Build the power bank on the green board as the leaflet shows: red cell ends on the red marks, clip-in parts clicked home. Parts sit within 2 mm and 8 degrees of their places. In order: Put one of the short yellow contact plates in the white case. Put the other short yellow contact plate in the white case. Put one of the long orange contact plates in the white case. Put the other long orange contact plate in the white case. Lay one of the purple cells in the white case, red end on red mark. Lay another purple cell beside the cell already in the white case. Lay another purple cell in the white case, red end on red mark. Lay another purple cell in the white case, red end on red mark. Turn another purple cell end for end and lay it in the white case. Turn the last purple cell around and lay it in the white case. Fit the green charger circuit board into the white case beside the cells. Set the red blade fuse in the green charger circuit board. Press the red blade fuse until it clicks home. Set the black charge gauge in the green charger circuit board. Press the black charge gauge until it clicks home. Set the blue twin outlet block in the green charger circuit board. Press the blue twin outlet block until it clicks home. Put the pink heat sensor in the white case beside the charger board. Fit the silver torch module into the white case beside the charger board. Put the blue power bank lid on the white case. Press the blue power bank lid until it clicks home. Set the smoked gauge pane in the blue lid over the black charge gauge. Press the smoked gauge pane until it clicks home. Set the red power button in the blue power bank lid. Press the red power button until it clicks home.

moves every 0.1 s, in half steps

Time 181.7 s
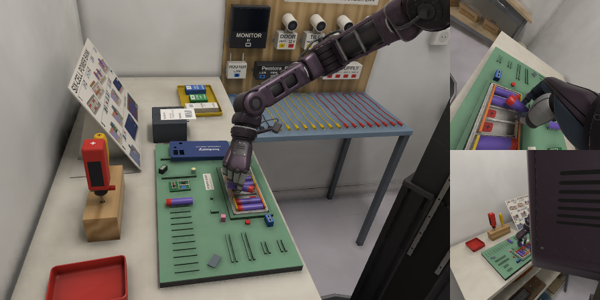C533 R520631414499600501478500402005t513527604i513553605m506538552r492536547l482535543e574563468

R521506512500438498500
R513508509500458500500
R508510503500476500500
R504512502
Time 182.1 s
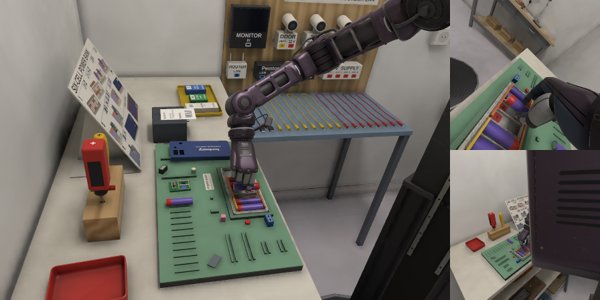C533 R524633416499600500517500401005t513527604i513553605m506538552r492536547l482535543e570563467

R500510498
hold
hold
hold
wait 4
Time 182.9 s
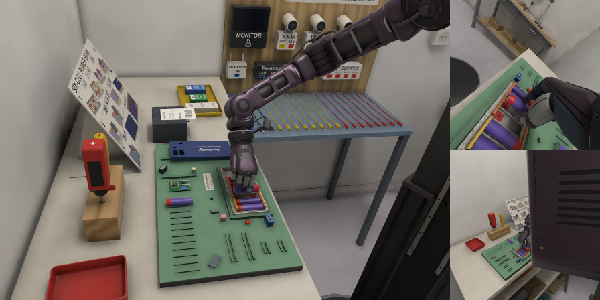C533 R524634416499600500518500402005t513527604i513553605m506538552r492536547l482535543e570564466

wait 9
R502502496497498510500
R502506496496498518500
R504506496498498516500
R504504498
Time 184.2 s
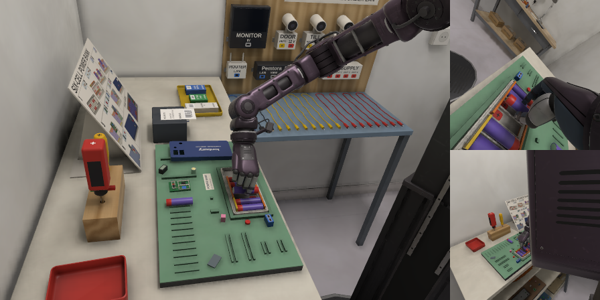C533 R523635416491600498519500402005t513527604i513553605m506538552r492536547l482535543e573564467

R504504498
R504504498500500496500
R502504498501500492500
R500504498503500490500
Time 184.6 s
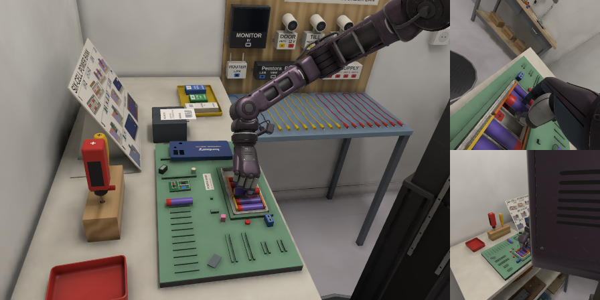C533 R524636416493600498519500402005t513527604i513553605m506538552r492536547l482535543e573565466

R498506498503500490500
R496504496501500492500
hold
R500500498
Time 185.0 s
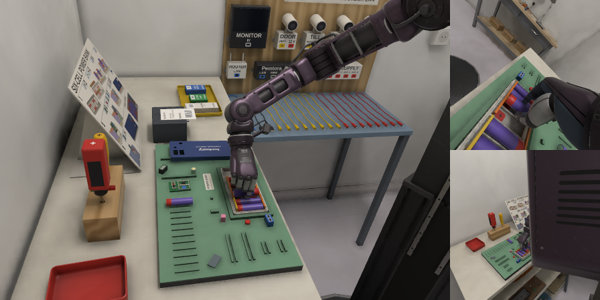C533 R524637415499600499519500402005t513527604i513553605m506538552r492536547l482535543e570565464

hold
hold
hold
R502498498t501506498i501494498
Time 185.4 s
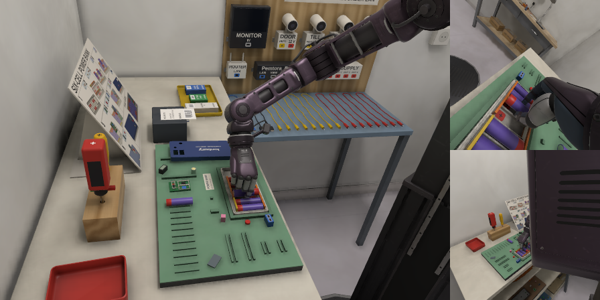C533 R524637416498600499519500402005t513527604i513553605m506538552r492536547l482535543e570565464

R502496498t500501500i500499500
Rt500498500i500502500
R500496498t500498500i500502500
Ri500502500
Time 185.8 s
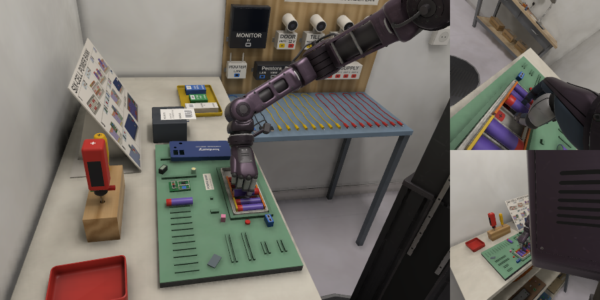C533 R524637416498600499519500402009t513524604i513554605m506538552r492536547l482535543e570565465

hold
R502494498t500499500m500500502r500500501l500500501
R500488498502502500500t500497500i500502500
R498484498502508500500m500499503l500499502
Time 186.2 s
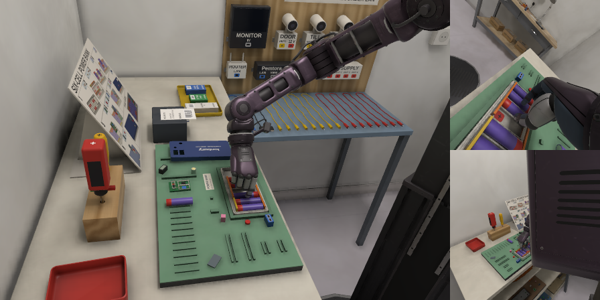C533 R524636415499600500519500402011t513523604i513556605m506537554r492536548l482535543e570564465

R492484497500518500500i500502500m500499505r500500503l500499502
R485486495500536500500m500500505r500498505l501498503
R477490494500556500500t500499500m500500505r500499503l501498503
R467492491500576500500m500500504r499500503l501498503
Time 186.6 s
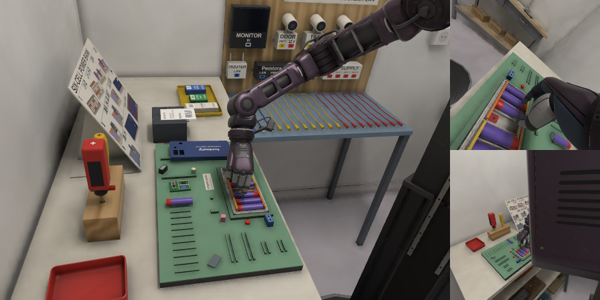C533 R521633415499600501498501400013t513521604i513558605m506537559r492534552l482533546e573564467

R461492492500588500500r500500502l500500501
R459492490500594500500r500500502l500500501
R457492488498596500500l500500501e542546474
R457494488498598500500r500500501e551574447
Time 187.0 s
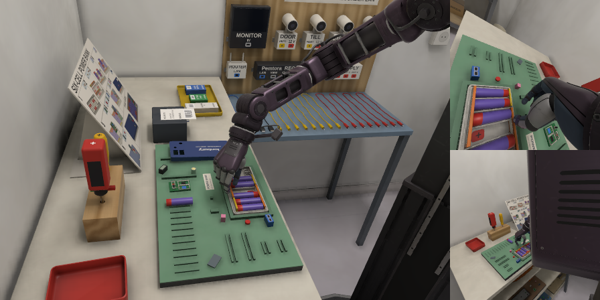C533 R513632414500600501442500419014t513521604i513558605m506536562r492535554l482532548e579567466

R457496488500600500500l500500501e553590419
R455496490500600500500r500499501e542590396
R455498490500600500500
R457500490502598500500l500501501
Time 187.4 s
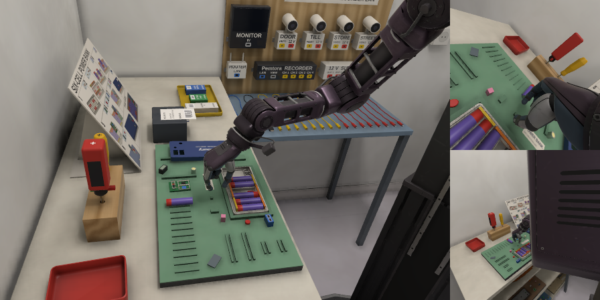C533 R505631413500600500407500463014t513521604i513558605m506536562r492534555l482532549e587584449

R457502488502598500500
R457502488502598500500
R457502488502598500500
R459504490502596500500
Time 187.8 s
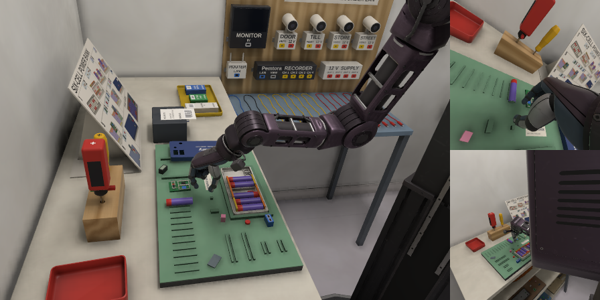C533 R496631411500600500406500534014t513521604i513558605m506536562r492534555l482533550e583592423

R459504488500598500500e429486384
R457506488500598500500e414470400
R457504490502596500500e404454401
R463506491502586498500e407442404
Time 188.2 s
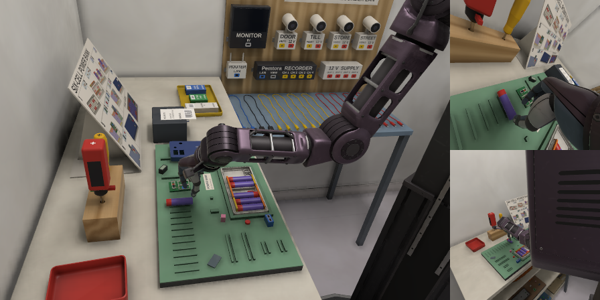C533 R487633410499600500445500583014t513521604i513558605m506536562r492534555l482533550e569587402

R471506491500572498500e412434420
R481510490500552498500e431442448
R489510493500534500500e449456471
R496506496e473478489
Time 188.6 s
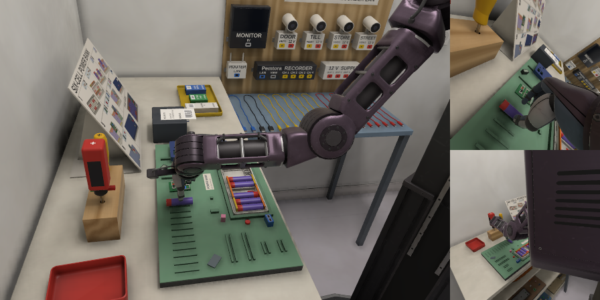C533 R483635408500600500480500598014t513521604i513558605m506536562r492534555l482533550e555577391

hold
hold
R504498500500500500500
hold
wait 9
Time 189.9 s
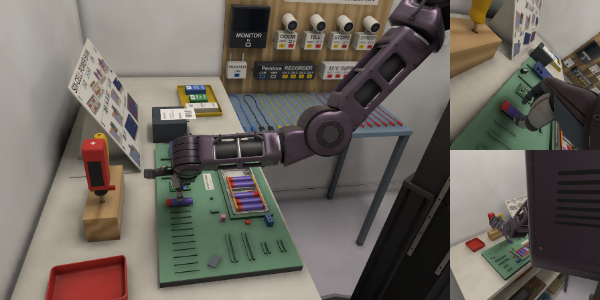C533 R482635408500600500482500598014t513521604i513558605m506536562r492534555l482533550e554576390

R504512500500502500500
R506524499e491492495
R506528499502502500500
R504524498t500504500i500496500
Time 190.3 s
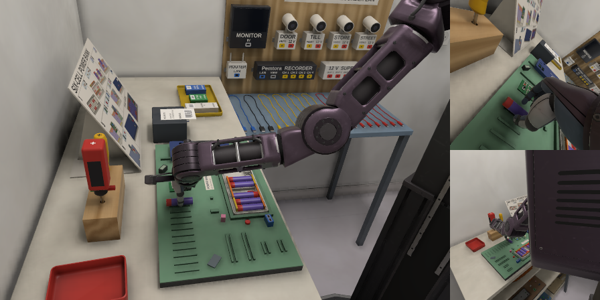C533 R483639408500600500483500599014t513521604i513558605m506536562r492534555l482533550e553575390

R502514500
R502508500t500504500
Rt500504500i500496500
Ri500496500
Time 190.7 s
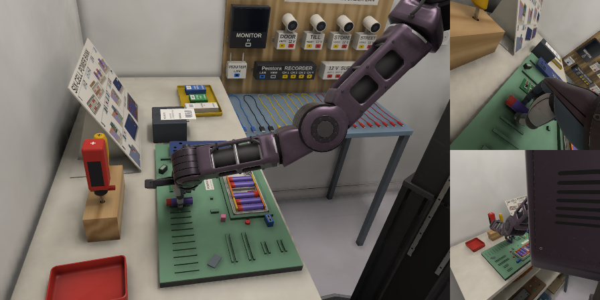C533 R483641408500600500483500599007t513525604i513554605m506536562r492534555l482533550e552574391

Rt500498500i500498500
Rt500504499i501496499
Rt500510497i501492497m500500498r500500498l500500498
Rt501515496i502489496m500500497l501500498
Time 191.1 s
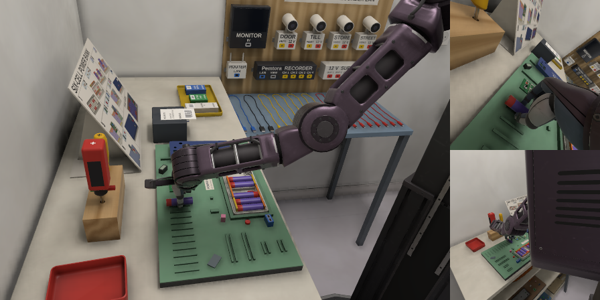C533 R483641408500600500483500599006t513526604i513552605m506537561r492534554l482533549e552574391

Rt501513496r500500497
Rt501513496i501488496m500500497l501501498
Ri501488496r500500498
Rm500500497r500500498l500500498
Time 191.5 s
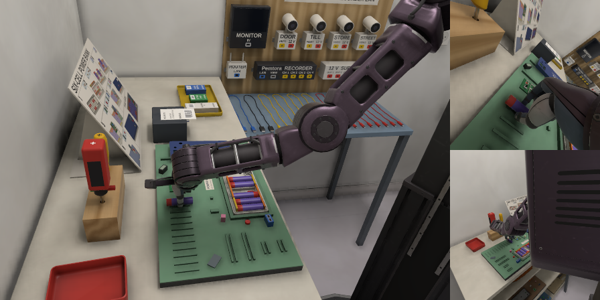C533 R483641408500600500483500599005t513526604i513552605m506537557r492534552l483534547e552574391

Rr500500498l500500498
R502494500
R502486500m500500498r500500498l500500498
R504474498
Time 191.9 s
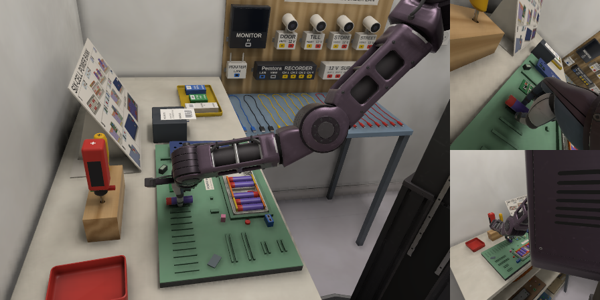C533 R483639409500600501483500599005t513526604i513552605m506537555r492533550l482534545e552574390

R504462498
R506462497500496500500m500501498r500501498l500501499e518508480
R508470501500488500500e525512484
R514482503500472500500e543526488
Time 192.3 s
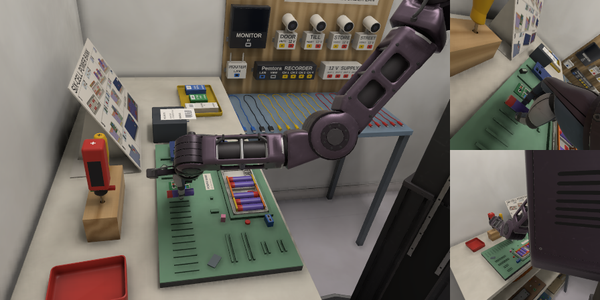C533 R483633408500600500478500598006t513526604i513552605m506538553r492534548l482535543e556576387

R521486508500454500500e563544508
R531490511500436500500r499501499l500501499e584560534
R539490512500418500500e598564557
R545490512500406500500e601558571
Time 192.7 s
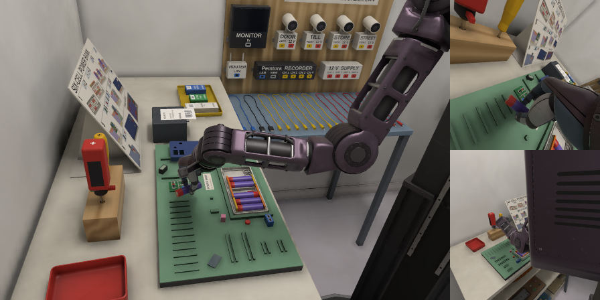C533 R489632410501600500438500579006t513526604i513552605m506538553r491535547l482536543e570586392

R545490512500402500500e592546582
R545492512500402500500e580534601
R544492514500404502500e564520641
R544494514498402500500e548500682
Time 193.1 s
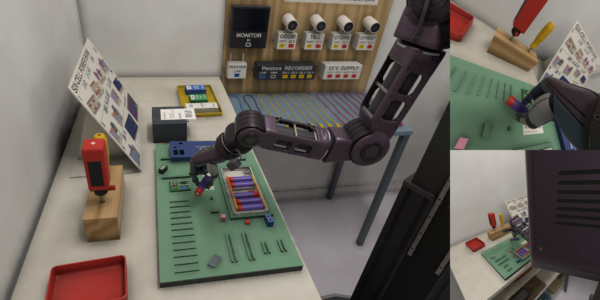C533 R496630412500600501406499533006t513526604i513552605m506538553r491535547l482536543e586593411

R546498514498402498500e530478688
R546498514498402498500
R546498514498402498500
R544498514500404500500
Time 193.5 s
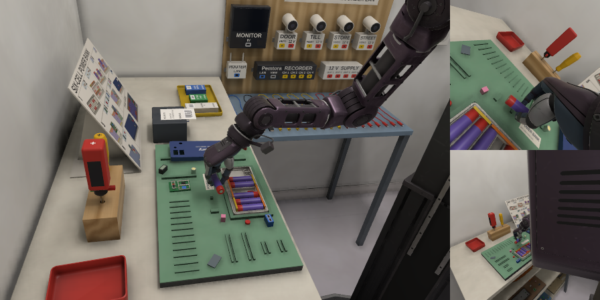C533 R505630415500600501405500470006t513526604i513552605m506538553r491535547l482536543e590587443

R542500514500404500500
R540502516500404498500e463424596
R540504516498404498500e454432571
R540504516498406498500e454446547
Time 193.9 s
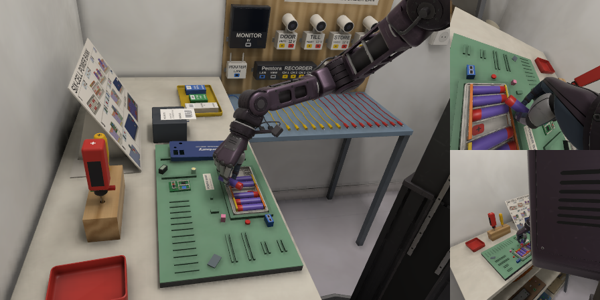C533 R515631418500600500448500414006t513526604i513552605m506538553r491535547l482536543e585573462

R540504514500404500500e453458529
R536504515500410500500
R531504513500420500500
R523506510500438498500
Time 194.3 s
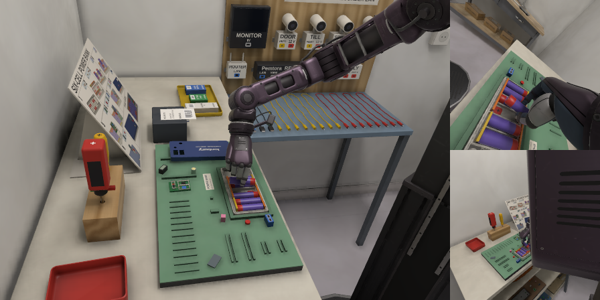C533 R522632420500600500503500400006t513526604i513552605m506538553r491535547l482536543e577567466

R515508505500458498500
R508512503500476500500
R504512502
R502510500
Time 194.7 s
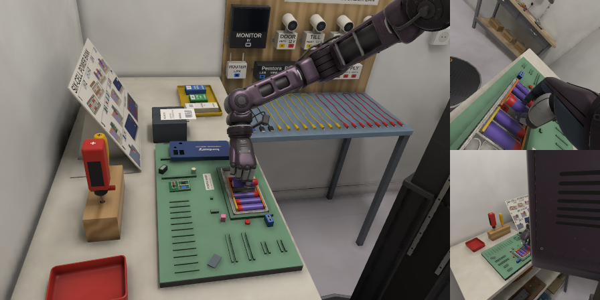C533 R523634421500600500518500402006t513526604i513552605m506538553r491535547l482536543e574567465

R502504498502500500500
hold
hold
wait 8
R500500496
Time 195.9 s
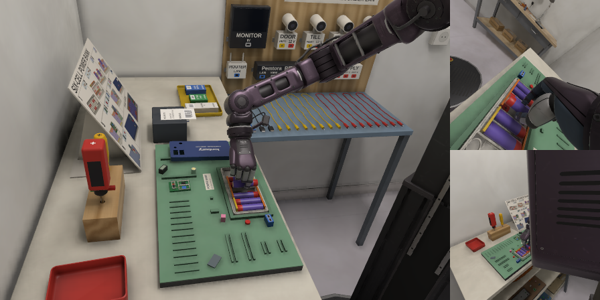C533 R523634421500600500518500402006t513526604i513552605m506538553r491535547l482536543e574567465

hold
Rt502513496r500501500
hold
hold
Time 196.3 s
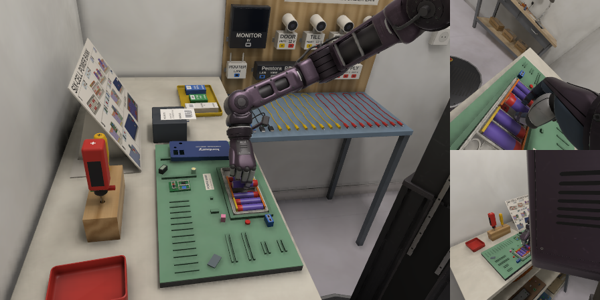C533 R523634421500600500518500402006t513526604i513552605m506538553r491536547l482536543e574567465

hold
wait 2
R498502500499500508500
R498504502498502516500
R500504500497502514500
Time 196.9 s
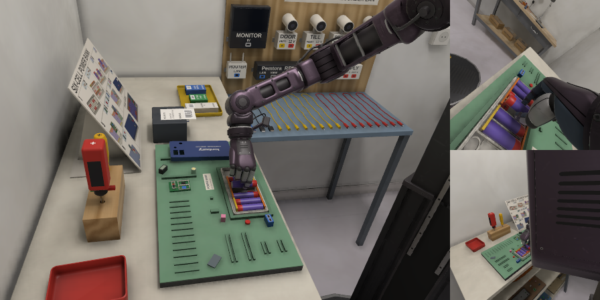C533 R522635421495600500517501402006t513526604i513552605m506538553r491536547l482536543e575567465

hold
R502502498
R504504500500500496500
R502506500501500492500
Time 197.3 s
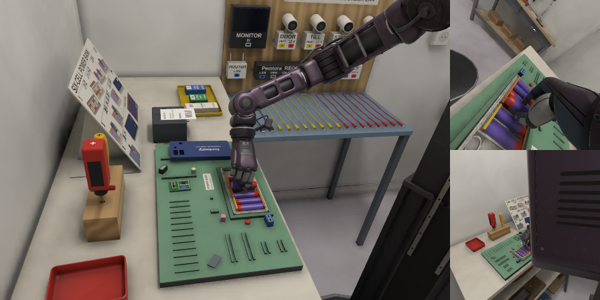C533 R523636421493600499517500401006t513526604i513552605m506538553r491536547l482536543e577568465

R500504498503500490500
R498504496503500490500
R498504496501500492500
hold
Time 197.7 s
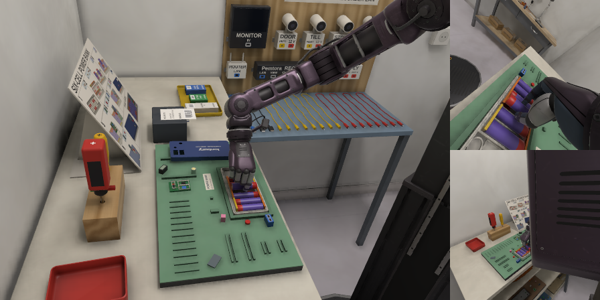C533 R523637421499600500517500401006t513526604i513552605m506538553r491536547l482536543e574568464

R500502498500500498500
hold
hold
hold
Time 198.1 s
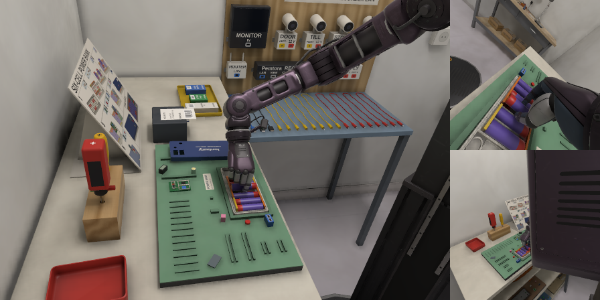C533 R523637421500600500517500401006t513527604i513552605m506538553r491536547l482536543e573568463

R502496498t501507498i501493498
R502494498t500501500i500499500
Rt500498500i500502500
Rt500497500i500502500
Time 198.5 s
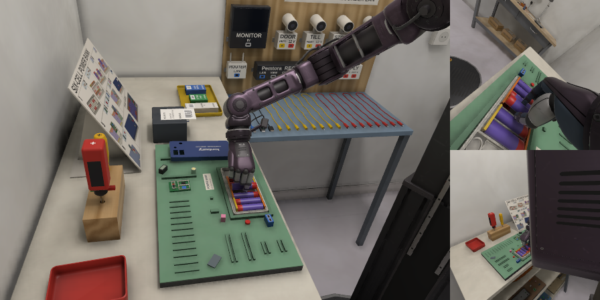C533 R523636421500600500517500401008t513525604i513554605m506538553r491536547l482536543e574568464

Rt500498500
R500498498i500501500m500500501r500500501l500500501
R500492498m500499502
R500488498m500499503l500499502
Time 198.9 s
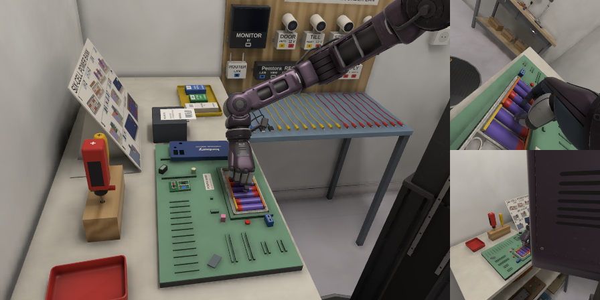C533 R523636421500600500517500401010t513523604i513555605m506537554r491536548l481536543e574568464

R502484500t500499500i500501500m500499505r500500501l500499502
R502484500m499500505r500498505l501498504
Ri500501500m499500502r500498505
Rm500500502r500499502l500500503
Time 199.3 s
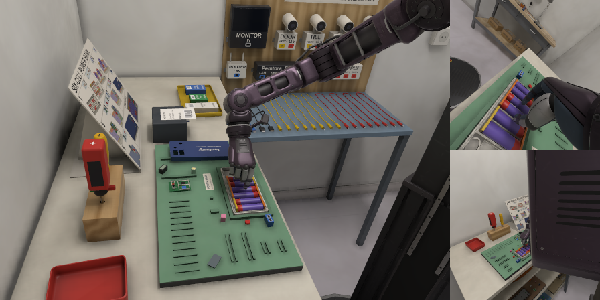C533 R523633421500600500517500401011t513523604i513556605m505536559r492534552l482534547e574567465

Rm500500502r500500502l500500501
Rl500500501
Rm500500502
Rt500498500i500502500l500500501
Rt499492502i499509502
Rt499481501i499521501r500500501
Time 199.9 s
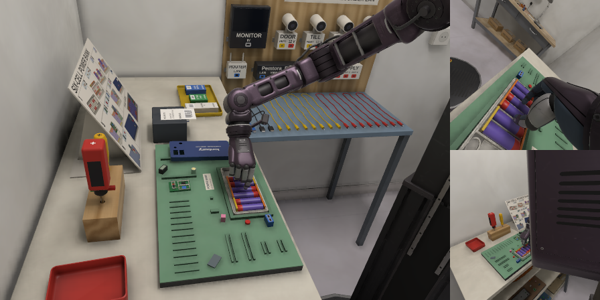C533 R523633421500600500517500401015t513520605i513560606m505536561r492534554l481534549e574567465

Rt500473500i500527499m500500501
Rt501475498i501522497r500500502
hold
Rt500493498
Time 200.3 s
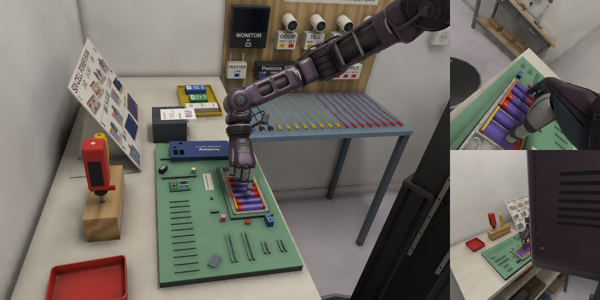C533 R523633421500600500517500401057t513492604i513587604m505536562r492534555l481534549e574567465

hold
hold
R496494498502508500500t500506500i500494501l501499501
R492490499502518500500t500512498i500488496
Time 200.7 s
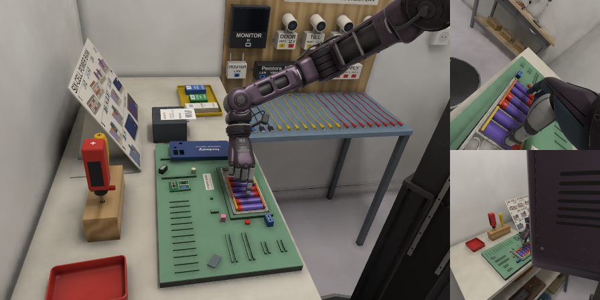C533 R522633421501600500514500401054t513493604i513584605m505536562r492534556l482533550e574567465

R484490500500536500500t500515491i500488493
R476492500500554500500t500514487i500488486
R468496503500574500500t500511489i500490490
R462496502500588500500t500510494i500490494
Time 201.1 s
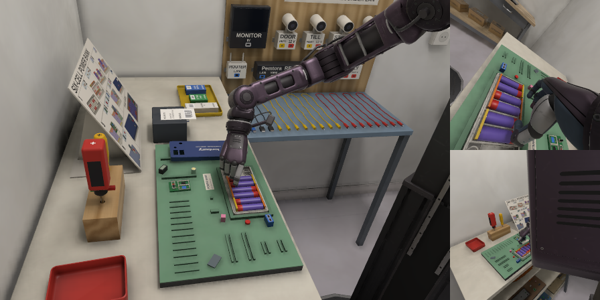C533 R517632422501600500476501403028t513511592i513568592m505536562r492534556l482533550e578567466

R460498502500594500500t501511498i501490499
R458498502500594502500t501512500i501488500e538532480
R458500502500594502500t501509500i501488500e540548460
R458500502500596502500i501495500e536562438
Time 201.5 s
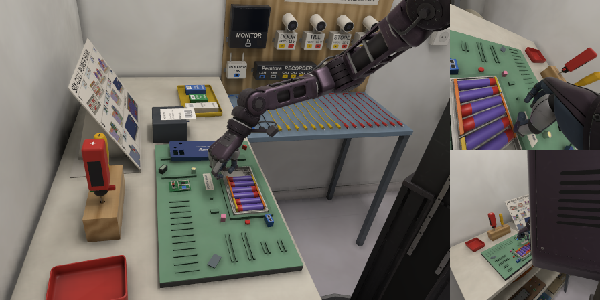C533 R509632423501600499424500435009t514523591i515554592m505536562r492534556l482533550e586573463

R458502500502596500500i501495500e528570417
R456504500502596500500t500503500i500499500e518572396
R456504500502596500500t500497499i501495499r500500499
R456506502502596500500t500499500i500499500r500500499
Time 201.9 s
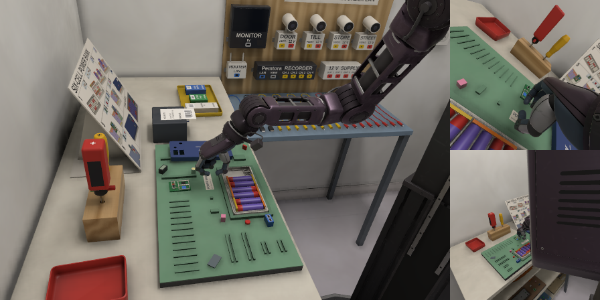C533 R501632424501600499400501493007t514524590i515551592m505536562r492534555l482533550e589586445

R458506502502596500500t500503500i500499500r500499500
R458508502502596500500t500504500r500500501e457524386
R458508500502596500500t500500499i500499500e440508401
R456508502504596500500t500502498i500497498m500500499r500500499l500500499e427494407
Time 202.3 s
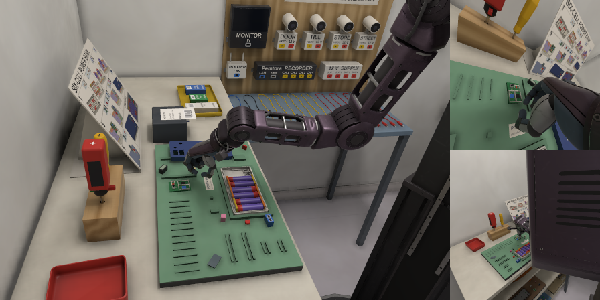C533 R493634425500600498415501553004t514526590i515550592m505536562r492534556l482533550e582591424

R456510502504596500500t500502500i500501500m500501500r500500499l500501500e416482402
R458510502502594498500t500502500i500498499l500500499e405466405
R464510499502584498500t501504499i501496499m500500498r500500498l500500498
R470510499502572500500t500500501i500501501m500500501r500500501l500500501
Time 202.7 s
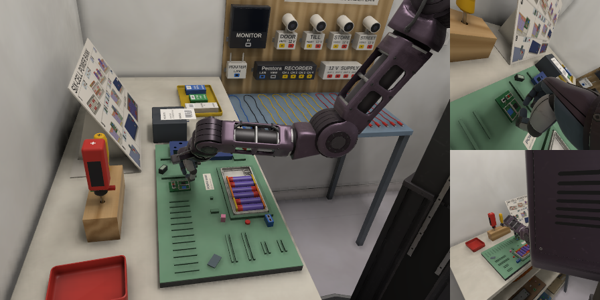C533 R485636425500600499459501591000t515529589i516547590m506537561r492534554l482533549e565586407

R480510500502552500500r500500501l500500501
R488510501500534500500
R496506500t500499500
hold
